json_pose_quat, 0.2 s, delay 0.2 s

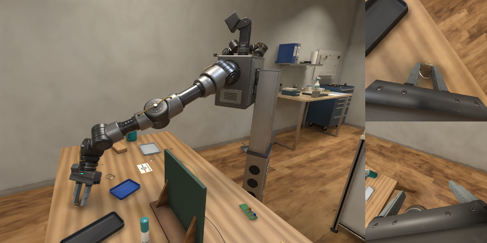R 417 -415 1304, 61 9 -79, 12 -99 -2, 110. L 390 851 872, -11 46 -88, 97 23 0, 30. Base. Camera -260 1164 1397, 50 -82 -30, -85 -52 2
{"right": {"position": [0.417, -0.415, 1.304], "rotation": [0.028, -0.944, -0.055, -0.325], "gripper": 0.110}, "left": {"position": [0.390, 0.851, 0.872], "rotation": [0.193, -0.601, -0.760, -0.152], "gripper": 0.030}, "base": [0.000, 0.000, 0.000]}

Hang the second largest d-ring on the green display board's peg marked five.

{"right": {"position": [0.416, -0.415, 1.305]}, "left": {"position": [0.391, 0.850, 0.951], "rotation": [0.183, -0.656, -0.713, -0.168], "gripper": 0.023}}
